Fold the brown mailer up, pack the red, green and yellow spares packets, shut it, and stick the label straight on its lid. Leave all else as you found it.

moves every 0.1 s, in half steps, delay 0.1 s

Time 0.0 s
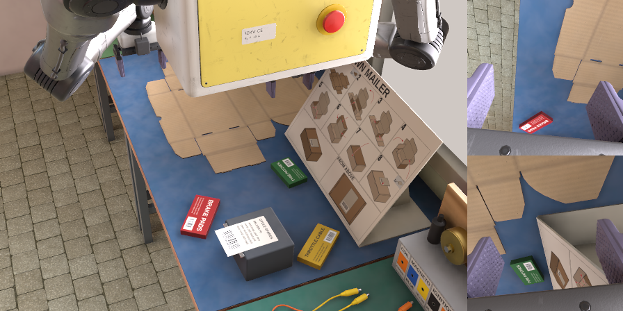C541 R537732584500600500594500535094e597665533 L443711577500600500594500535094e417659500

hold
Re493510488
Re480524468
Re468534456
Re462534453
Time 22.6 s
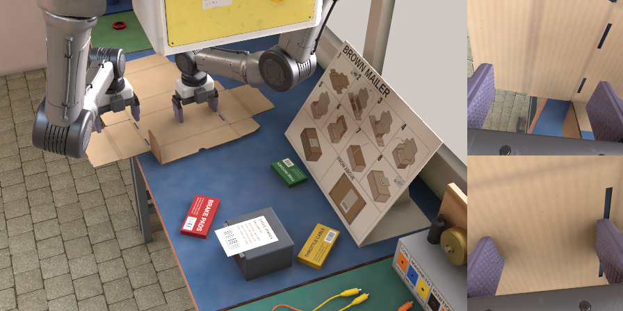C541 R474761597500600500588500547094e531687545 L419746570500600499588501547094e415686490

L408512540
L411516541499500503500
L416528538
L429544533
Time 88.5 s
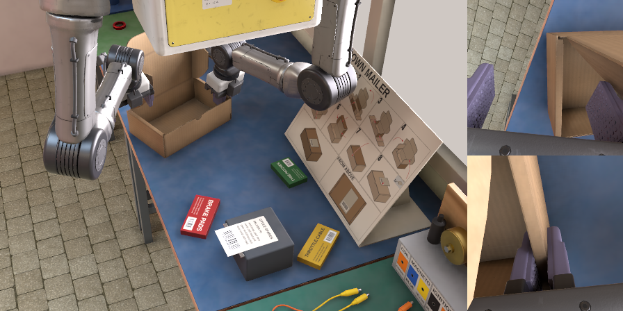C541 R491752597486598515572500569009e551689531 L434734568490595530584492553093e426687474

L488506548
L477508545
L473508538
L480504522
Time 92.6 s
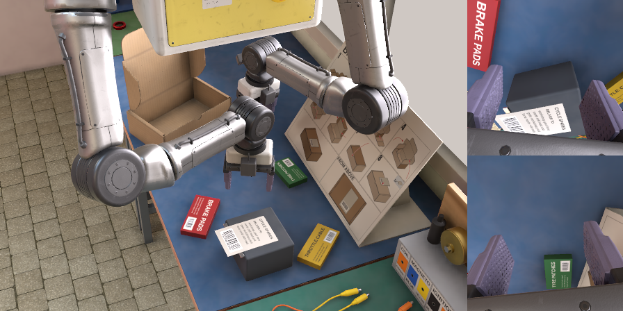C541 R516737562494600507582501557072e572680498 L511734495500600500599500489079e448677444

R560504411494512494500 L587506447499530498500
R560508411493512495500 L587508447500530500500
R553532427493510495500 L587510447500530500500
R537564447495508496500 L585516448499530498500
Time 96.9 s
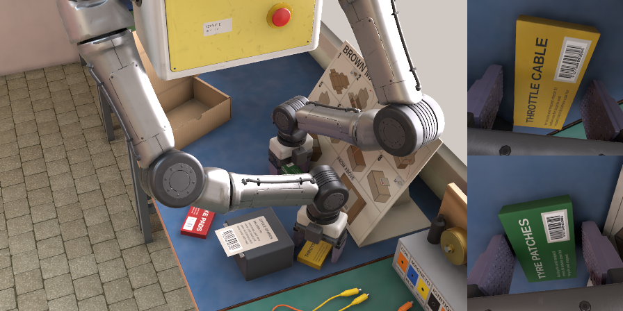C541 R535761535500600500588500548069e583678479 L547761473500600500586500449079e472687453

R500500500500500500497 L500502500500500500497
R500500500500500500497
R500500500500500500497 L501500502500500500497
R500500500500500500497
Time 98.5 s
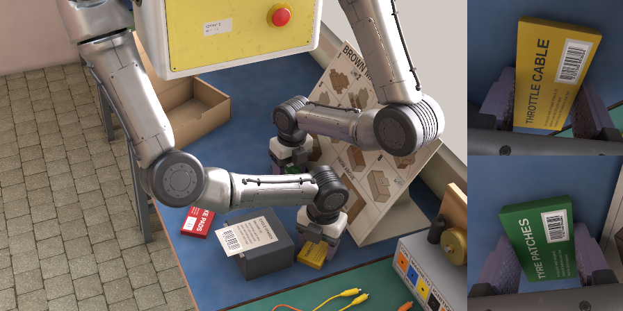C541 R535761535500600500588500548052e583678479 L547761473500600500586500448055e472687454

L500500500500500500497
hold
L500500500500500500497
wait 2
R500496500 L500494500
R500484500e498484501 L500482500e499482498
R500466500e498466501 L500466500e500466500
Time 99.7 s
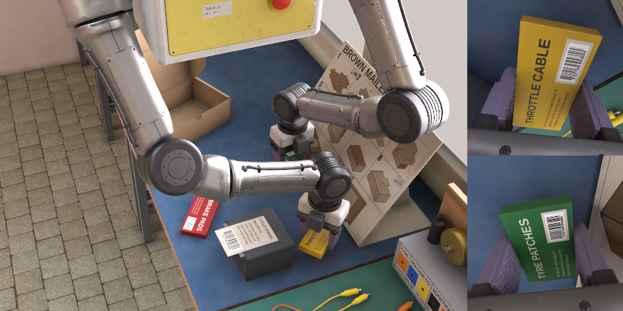C541 R535751535500600500588501548052e583670479 L547751473500600500586500449053e472679453

Le500484504
hold
hold
hold
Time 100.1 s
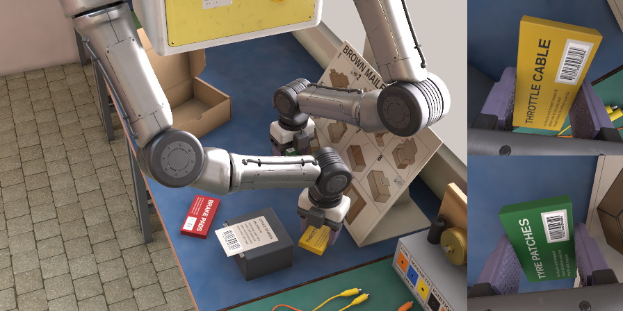C541 R535749535500600500588501548052e583666479 L547749473500600500586500448053e472675454

hold
R496460509500498500500 L500466500
R491426521500496500500 L496438505500498500500
R481438547500492500500 L474442531500488500500
R470468574500490500500 L446462560500478500500
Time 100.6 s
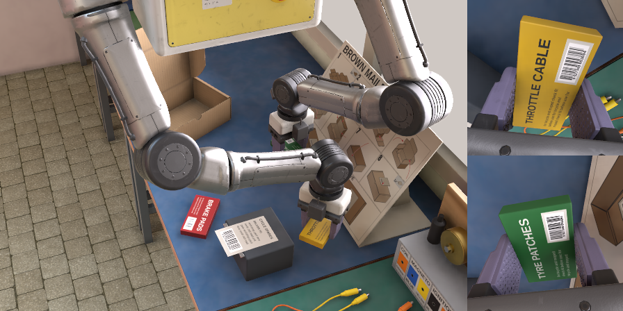C541 R534741537500600500587500549052e584666479 L547742474500600500586500449053e471674451

R462486592500488500500 L430482580500472500500
R464496591500486500500 L428494584500470500500e460518511
R466500590500486500500 L428500584501470502500e463518516
R464500591500486500500 L426502585501470502500e469516518
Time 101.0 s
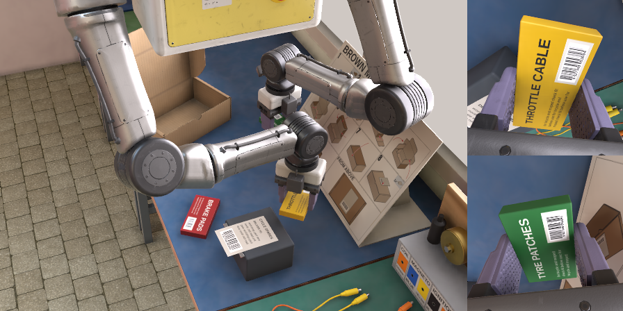C541 R527737554500600500582500557052e579676493 L533737489501600500594499467053e463677450

R464500591500486500500 L428502584500470500500
R466500590502486499500 L429500586500470500500
R466498590502486499500 L428500584501470502500
R467498585500486500500 L428500584501468502500
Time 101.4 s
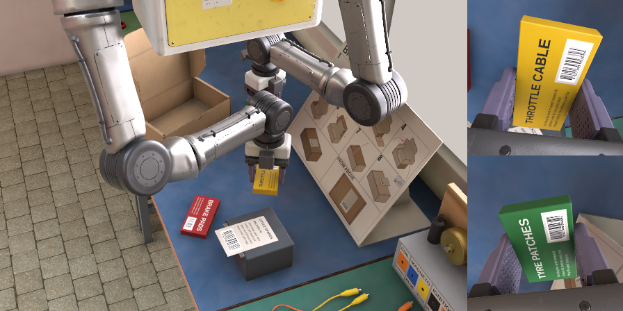C541 R519737574500600500576500565052e572685512 L517737507501600500599499489053e456680454

R479500553 L428500584500468500500e484516532
L428500584500470500500
R501500497 L430500580500470500500
L431500582500470500500
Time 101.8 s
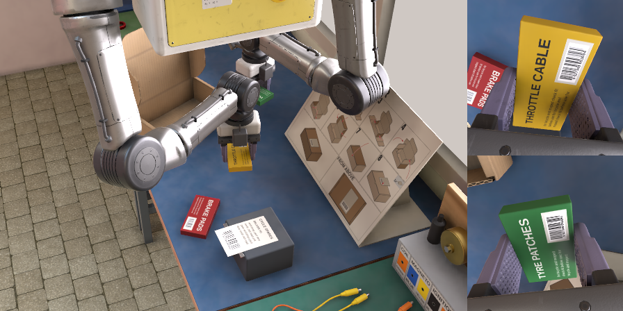C541 R514737586500600500572500570052e567687524 L501737526500600500599500513053e453684460

L429500586501470502500
L426500585501470502500
L428500584500470500500
L428500584500470500500e489512559
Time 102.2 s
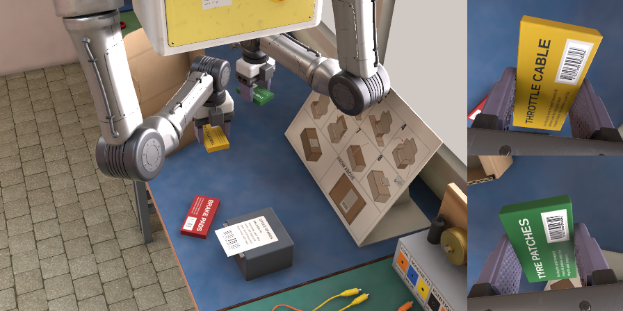C541 R514737586500600500572500570052e567687524 L485737544500600500594500535053e452686470

L427500582501470502500e487510562
L427498582501470502500e490508563
L427498582500470500500e489506566
L427504578500470500500
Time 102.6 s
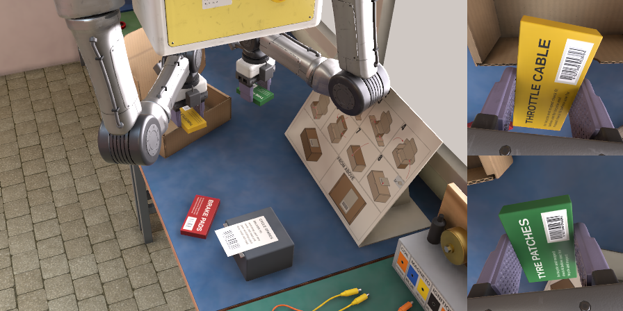C541 R514737586500600500572500570052e567687524 L469737563500600500583500556053e450689483

L442532560500478500500
L462564539500486500500
L482590517501492502500
L495598503
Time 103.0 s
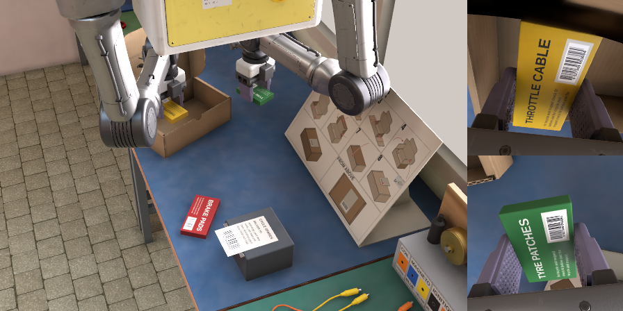C541 R514737586500600500572500570052e567687524 L456747577501600499571500570053e447689497

L501572497
L502536499
L502516499
L502510499
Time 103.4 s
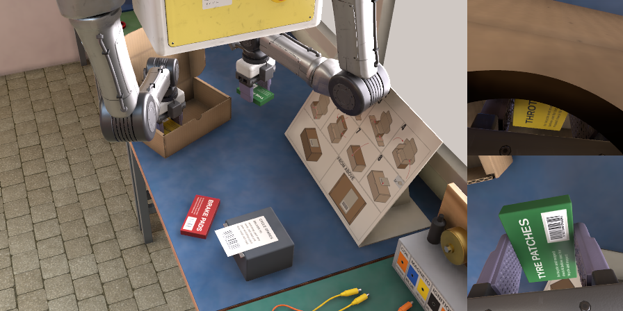C541 R514737586500600500572500570052e567687524 L456759577500600500571500571053e447689499

hold
hold
L500500500
hold
hold
R500500500
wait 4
L500500500500500500523
hold
hold
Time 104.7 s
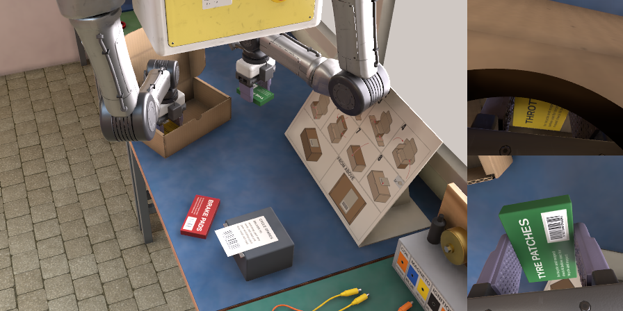C541 R515737586500600500572500570052e567687524 L456760577500600500571500570053e447689499

hold
hold
hold
hold
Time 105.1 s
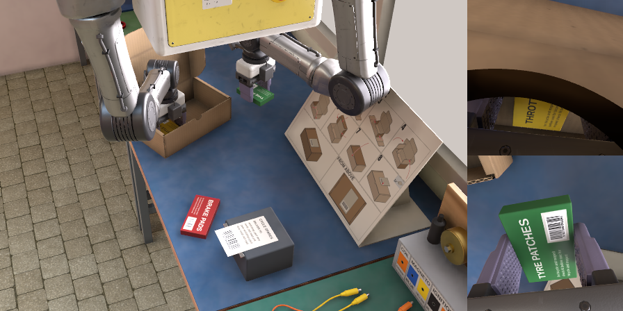C541 R515737586500600500572500570052e567687524 L456760577500600500571500570076e447689499

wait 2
L500488500
L500470500
L500444500
L502414499
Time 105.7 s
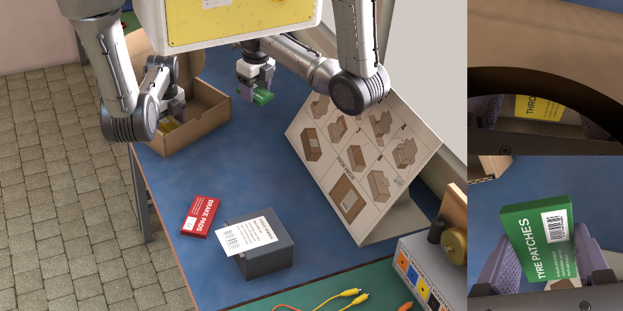C541 R515737586500600500572500570052e567687524 L456756577500600500571500570076e447689498

L513410486499506498500
L530426467499516498500
R474500494 L547454444500526500500
R430500486 L558482424500534500500
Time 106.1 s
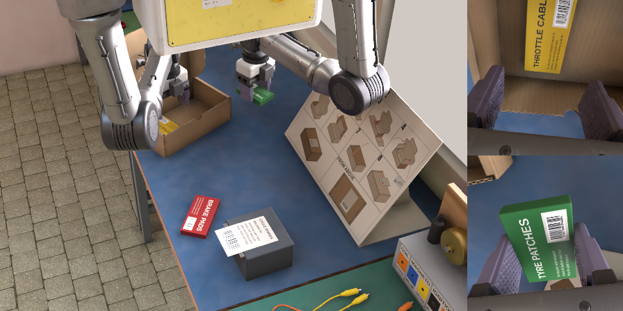C541 R514737586500600500572500570052e567687524 L460738572501600500577499564076e449689492

R400500481 L549498408498540501500e485498424
R394500479500498500500 L536500397500540500500e472494417
R397500489 L527500393500538500500e466488411
R400500501 L525502392500538500500
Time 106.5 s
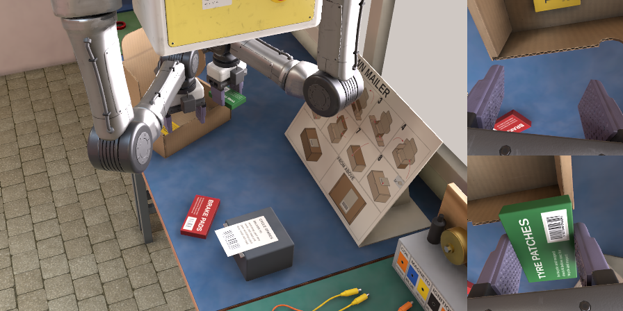C541 R490737582500600500571500570052e550689526 L471737548500600500593500536076e444687471

R405498526 L521502394500538500500
R415498552 L521500394500538500500
R435520557 L521500394499540498500
R461554540 L524502395499540498500
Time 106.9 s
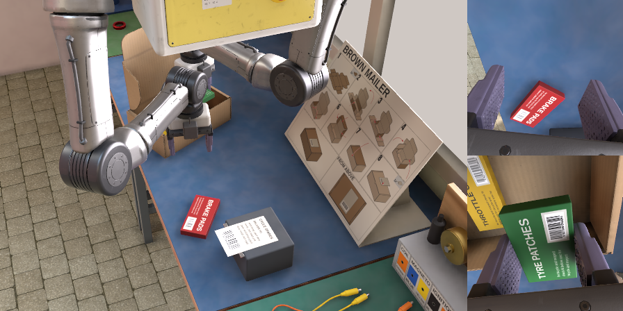C541 R473737589500600500571500570052e536689534 L475737528500600500599500511076e438684458

R481584520 L523504393500538500500
R494598506 L523508393500536500500e459470447
R501580502 L519532411500532500500e465478467
R504548500 L514566435500524500500e480492488
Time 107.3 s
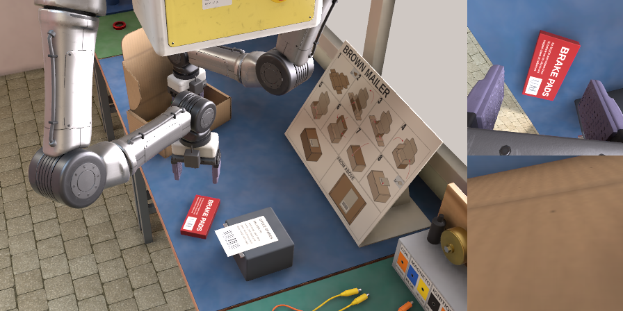C541 R469755593501600500571500570052e529687542 L480738505500600501598500483076e429677444

R503522501 L509562463500514500500
R502512499 L502528487
R500506500
hold
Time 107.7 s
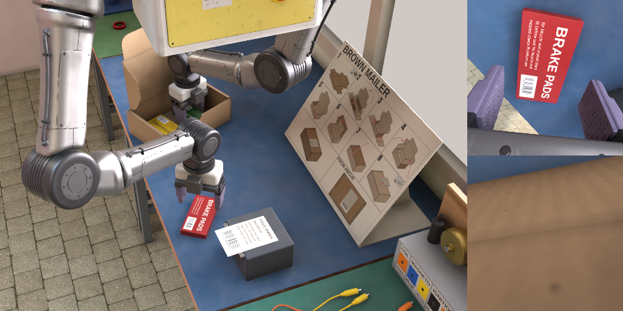C541 R469760593500600500571500570053e528687543 L482748498500600501596500474076e427676443

hold
hold
R502502499500500500513
hold
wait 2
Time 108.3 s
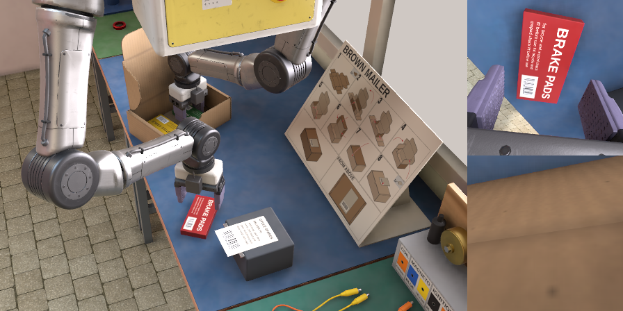C541 R469760593500600500571500570055e528687543 L481748498500600501597500474076e427676443

hold
hold
hold
R500498500 L500526500
R498496501 L498568501
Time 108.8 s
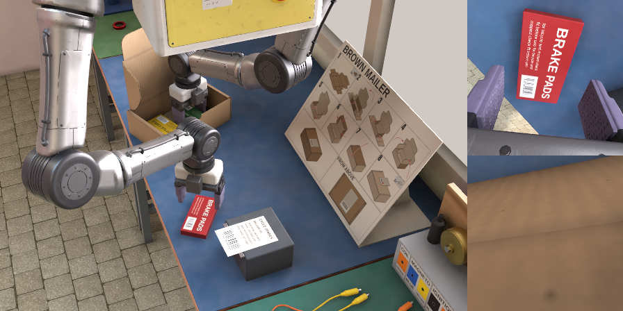C541 R470760593500600500571500570065e528687543 L482749498500600501597500474076e427676443

R500486500 L497572504
R500470500 L499544503497498499500
R500446500 L500518500
R501420502 L499504498500500500500
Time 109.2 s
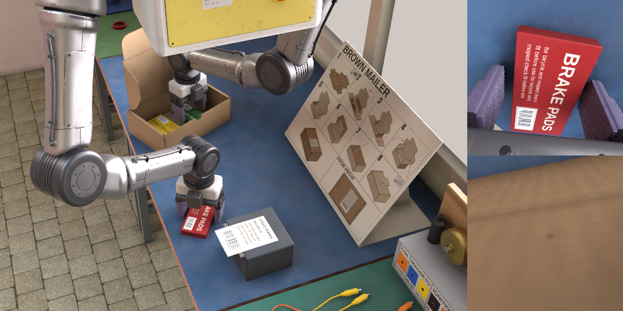C541 R470756593500600500571500570065e529687542 L481761499500600499597499475076e429679447

R509410492 L500500500
R527420478
R547446462
R566474447
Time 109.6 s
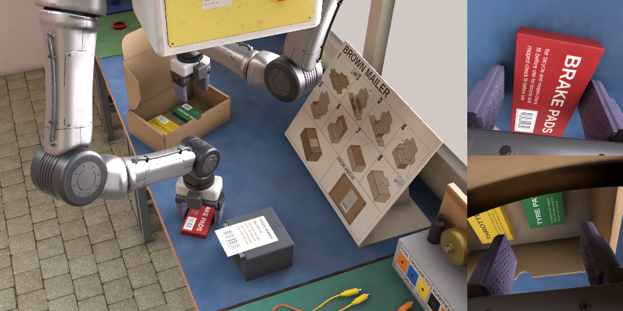C541 R473738590500600500571500571065e533688537 L481761499500600500597500474076e429679447

R559492453
R528498477
hold
hold
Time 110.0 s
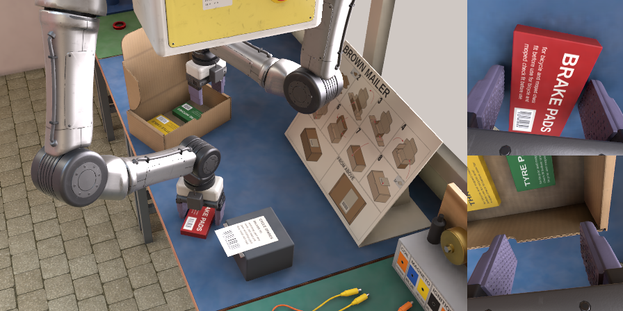C541 R483735583500600500571500571065e543690528 L481761499500600500597500474076e429679447

L502500499500500500497
hold
hold
hold
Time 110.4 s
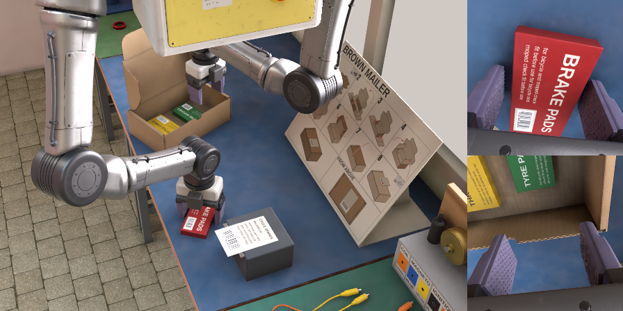C541 R483736583500600500571500570065e543690528 L481761499500600500597500474076e429679447

hold
L500500500500500500497
hold
L500500500500500500497
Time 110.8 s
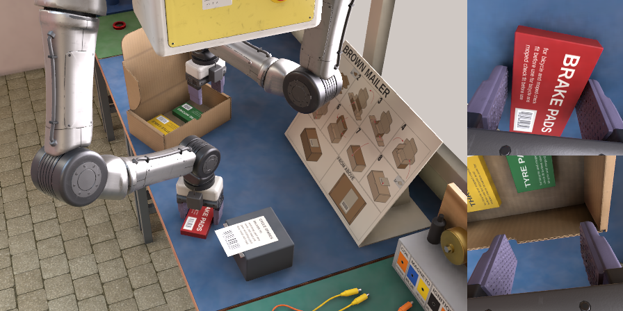C541 R483736583500600500571500570065e543690528 L481761499500600500597500474070e429679447

hold
L500500500500500500497
hold
L500500500500500500497
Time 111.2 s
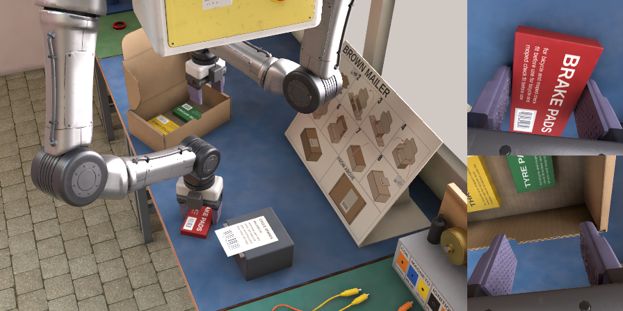C541 R483736583500600500571500570065e543690528 L481761499500600500597500474064e429679447

hold
L500500500500500500497
hold
L500500500500500500497
hold
hold
L500500500500500500497
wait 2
L500488500
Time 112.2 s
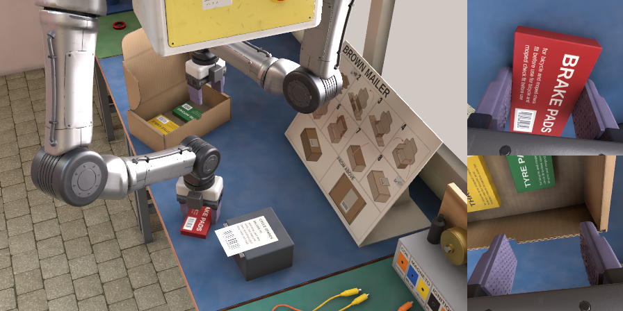C541 R483736583500600500571500570065e543690528 L481761499500600500597500474059e429679447

L500472500
L499446498
L498428501
L500448500
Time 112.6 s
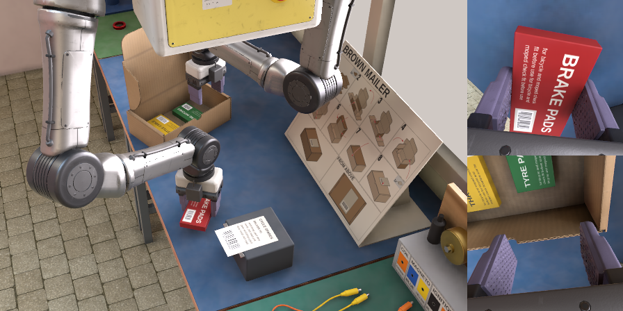C541 R483736583500600500571500570065e543690528 L481752498500600500597500474059e428677445

L500482500
hold
hold
hold
hold
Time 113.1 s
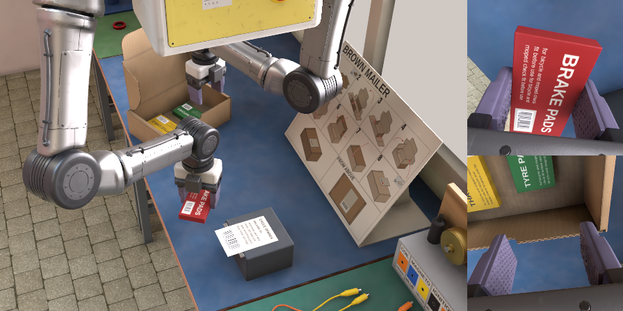C541 R483736583500600500571500570065e543690528 L481748498500600500597500474059e427676442

R532500524 L498458517500494500500
R561498548 L494424538500486500500e502500503
R575496561 L489442570500476500500e515514523
R573496560 L481476598500468500500
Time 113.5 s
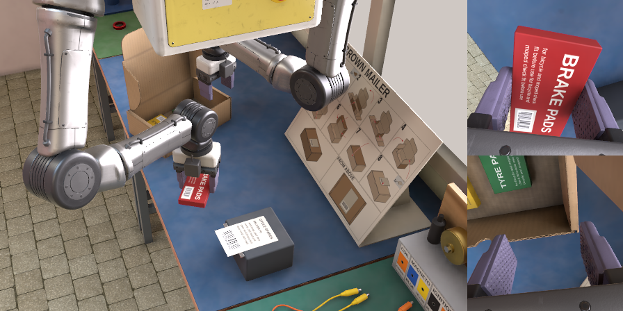C541 R491735590500600500571500570065e547690531 L480738504500600500598500481059e428676442

R572496558 L478494608500462500500
R566496552 L481500609500462500500
R541498532 L480500607500462500500
L478498608500462500500
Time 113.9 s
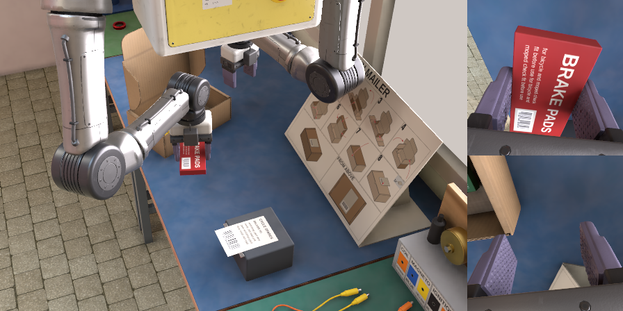C541 R506734602500600500571500570065e556689537 L476737528501600500600499509059e436682454

R500500500 L477500607500462500500
L478500608501462502500
L478498608501462502500e531514588
L473498607500462500500e525510589
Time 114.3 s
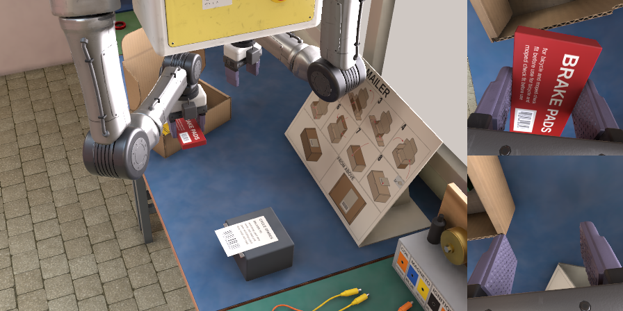C541 R506734602500600500571500570065e557689538 L471737551500600500593500538059e445687471

L457500600500460500500e517506584
L445502590500462500500
L441516574501466502500
L445538558501472502500
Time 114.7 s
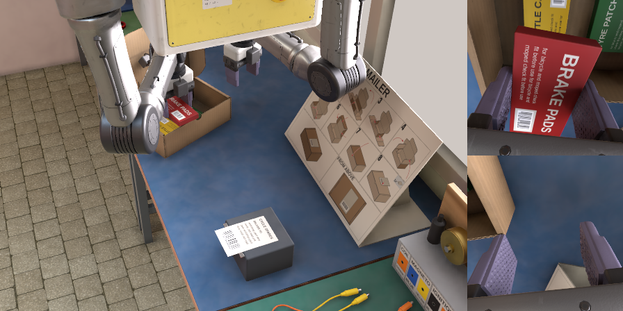C541 R506734602500600500571500570065e557689538 L461738573501600499578500563059e449689490

L467570532500484500500
L490590510
L501570497
L501536497
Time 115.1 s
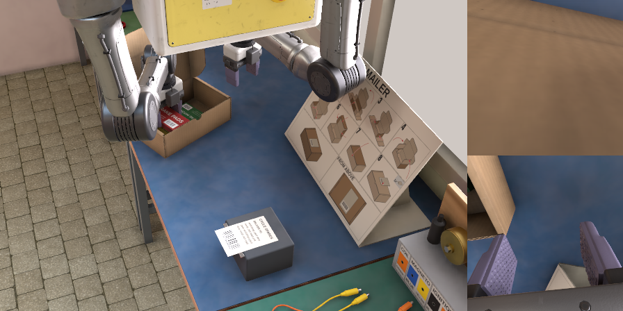C541 R506734602500600500571500570065e557689538 L455753579500600499571501571059e448689499

L500516500
L500510500
hold
hold
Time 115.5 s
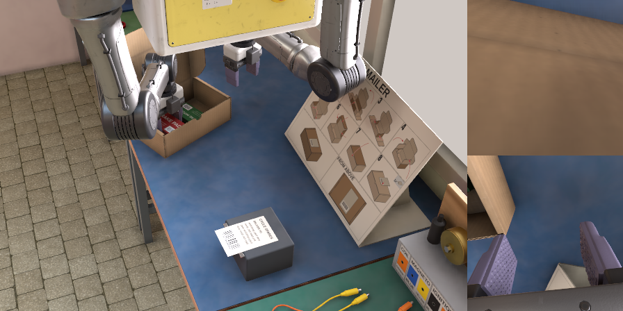C541 R506734602500600500571500570065e557689538 L455757579500600500571500571059e448689500

L501502497500500500513
hold
hold
hold
hold
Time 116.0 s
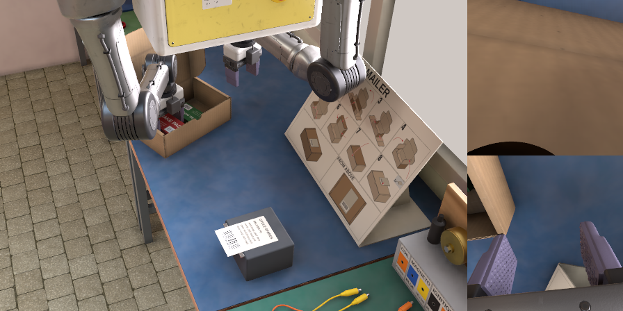C541 R506734602500600500571500570065e557689538 L455757578500600500571500571072e448689500

hold
hold
L498496501
L498492501
L500480500
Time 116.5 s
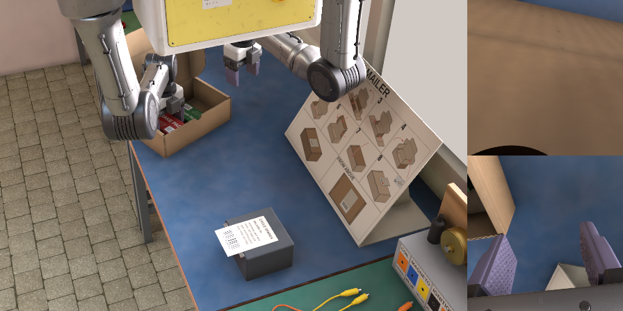C541 R506734602500600500571500570065e557689538 L455756578500600500571500571072e448689500

R499500494 L502462499
R496498456503498501500 L502434499
R493496417504498503500 L504416495
R491496397502500503500 L527430471e512500468
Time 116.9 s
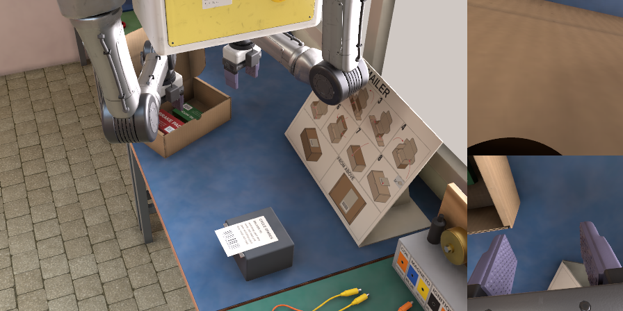C541 R505734593499600501570500571065e560689531 L455743578500600500571500571072e449689497

R492494399502502503500 L547456449
R492494399504500503500 L542478428
R491494397504500503500 L522490417500500500500
R489494398502500503500 L481490417
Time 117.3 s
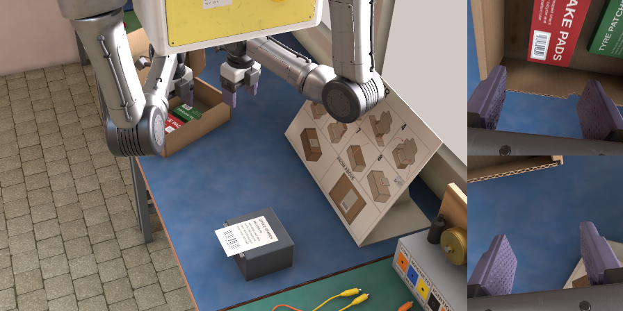C541 R504733573497600504571499571065e563687517 L463736566500600500571500571072e452688487

R490494400502500503500 L444488424
R489494403504500503500 L425486432
R491496406504500503500 L423484436500502500500
R495498441 L420482446500514500500e431490447
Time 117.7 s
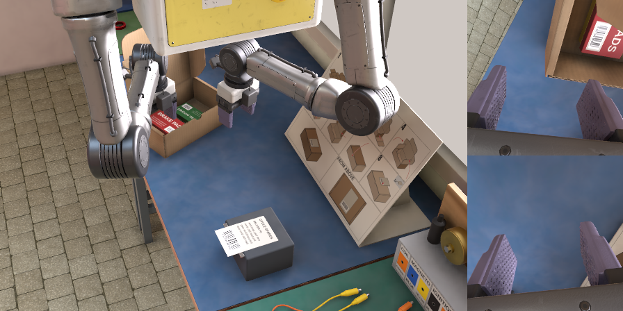C541 R502731552495600506571499571065e567682500 L451733550500600500571500570072e447687470

L416480465500526500500
L420480497500540500500
L433482519500550500500
L443484534498552501500
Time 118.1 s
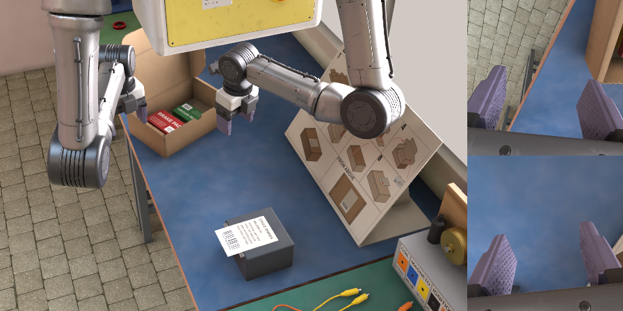C541 R501731547494600506571499571065e569680494 L432729545501600500588499547072e425685464

L450484542498552501500
L456486545500552500500
L457486547500552500500
L457486547500552500500
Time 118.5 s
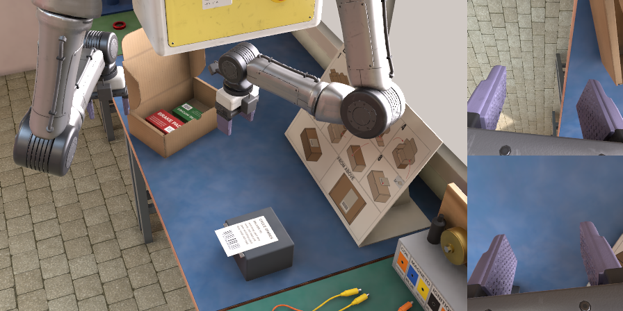C541 R501731547494600506571499571065e569680494 L423726553500600500599500514072e413684472

L457486547502552499500
L456486545500554500500
L459486541500550500500
L476492527500530500500
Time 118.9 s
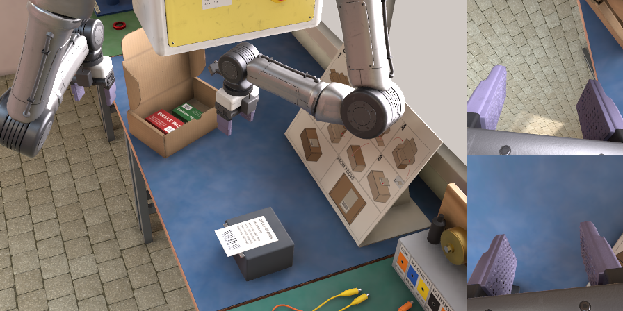C541 R501731547494600506571499571065e569680494 L413723564500600500596500474072e399681482

L493498508
hold
hold
L494490517500514496522
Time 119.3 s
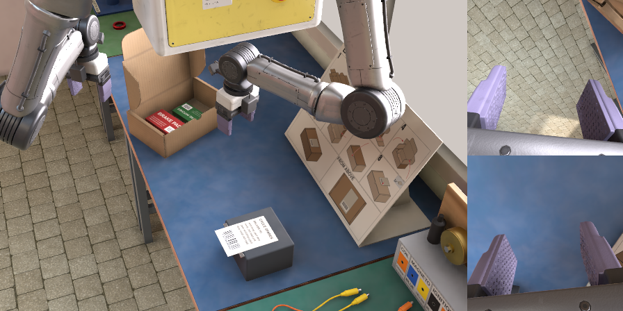C541 R501731547495600506571499571065e569680494 L412722566500600499594500466072e395679486

L491482533495528491500
L486476540495534491500
L488478541495534491500
L496478546492534491500
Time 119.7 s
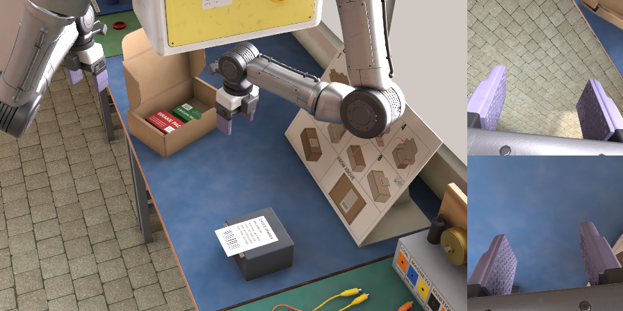C541 R501731547494600506571499571065e569680494 L409718573505600496585494447072e391677493

L507478553492532491500
L524482562496524493500
L539486565497516495500
L551490563498508497500
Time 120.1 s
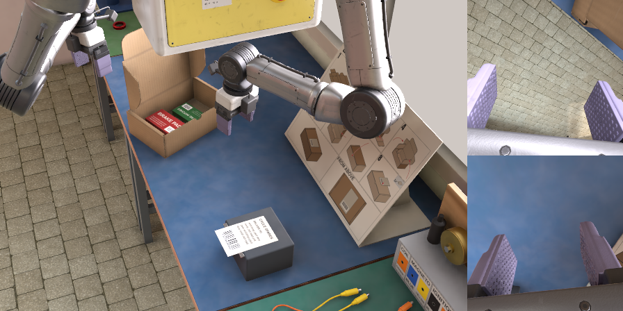C541 R501731547494600506571499571065e569680494 L412714585510599490571486431093e390674507

L556494563499502498500
L558496559499500498500
L558496559499498498500
L562500550495498496500
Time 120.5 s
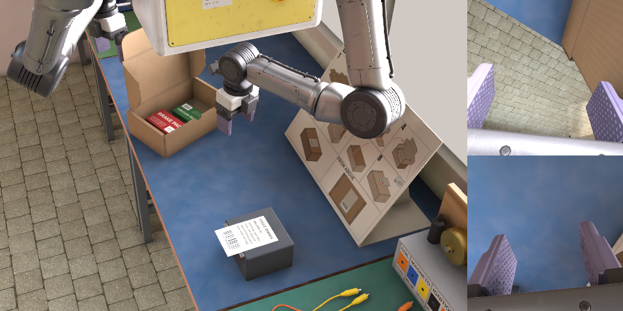C541 R501731547495600506571499571065e569680494 L425713598512599489569484430094e399674523

L566506536493500492500
L564520501490500490500
L560534464485500485500
L555544446481500483500
